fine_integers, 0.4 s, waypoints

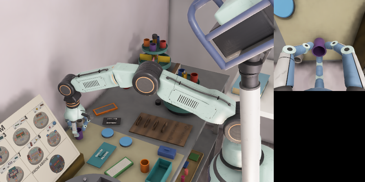R 648 48 49, 0 0 -100, 64 77 0, 32, tips 0 -25 146, 21 11 146, -20 12 147. Base. Camera -8 947 1025, 30 -76 -58, -94 -35 -3
64825,4759,4852,-10702,-29509,-35,3177,0,-2464,14614,2082,1117,14620,-2011,1191,14657,0,0,0

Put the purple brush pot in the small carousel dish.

62066,2490,10456,-11058,-29418,37,1674,0,-1737,14343,1053,619,14156,-1013,492,14159,-3,-4,0
